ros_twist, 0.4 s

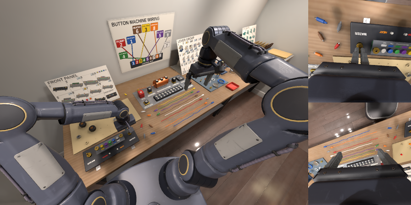R 380 -367 355, 0 0 -100, 0 100 0, 110. L 382 40 89, 0 0 -100, -24 97 0, 5. Base. Camera 46 -25 705, 62 -20 -75, -31 -95 0

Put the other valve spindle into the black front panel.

right_twist: {linear: {x: 0.000, y: 0.000, z: 0.000}, angular: {x: 0.00, y: 0.00, z: 0.00}}
right_gripper: {position: 0.110}
left_twist: {linear: {x: -0.001, y: 0.000, z: -0.016}, angular: {x: 0.00, y: 0.00, z: 0.00}}
left_gripper: {position: 0.000}
cmd_vel: {linear: {x: 0.000, y: 0.000}, angular: {z: 0.000}}
